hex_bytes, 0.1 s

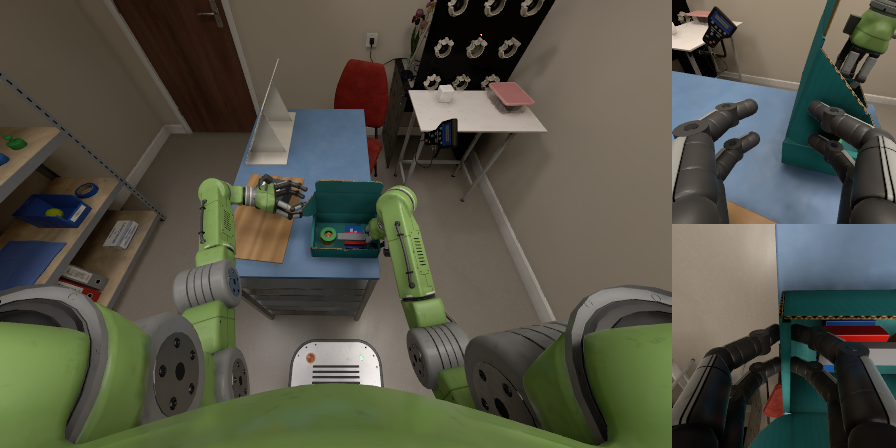R 143 665 363, 1 99 17, -100 1 0, 3, tips 19 -7 146, 18 11 145, -18 11 146, -18 -8 146. L -107 581 465, 92 35 19, 20 -1 -98, 47, tips 19 30 146, 18 -33 147, -18 -33 146, -18 33 146. Base. Head 0 57. Camera 1567, 0 84 54, 100 0 0

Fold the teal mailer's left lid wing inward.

800800800800800800FFF80080080080080080080080080080080080083083186A800800800A057FF7E980280082A7FF80081D7FF8007E3800800800800800800
